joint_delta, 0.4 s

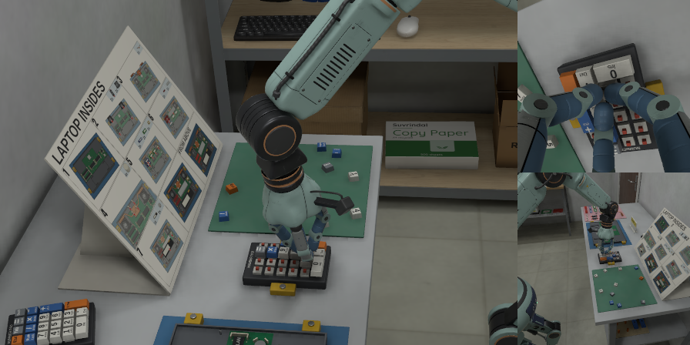R joints -27 41 86 -6 58 -8, 461 229 57, -15 -12 -98, 77 61 -19, 5, tips 0 -10 147, 9 4 147, -11 6 147. Torso joints 290. Base. Camera 338 1250 960, 14 -80 -59, -99 -12 -8

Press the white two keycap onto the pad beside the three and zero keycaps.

R499506499499495502495t500506500i495498499m507496500 B500500500
